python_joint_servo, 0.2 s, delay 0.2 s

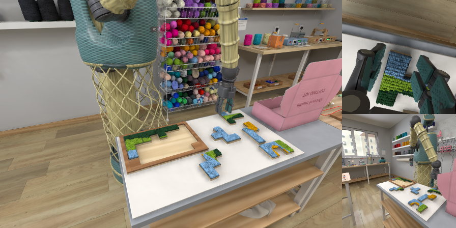R joints 109 1 24 102 110 25 -58, 659 -20 47, 0 0 -100, 72 69 0, 53. Torso joints 761. Camera 774 -937 537, -38 77 -51, 90 44 -1
arm.servo_j([1.907, 0.026, 0.426, 1.783, 1.912, 0.432, -1.010])
arm.gripper.move(0.053)
torso.move(0.761)

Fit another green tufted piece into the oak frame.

arm.servo_j([1.890, 0.021, 0.421, 1.771, 1.904, 0.426, -1.004])
arm.gripper.move(0.028)
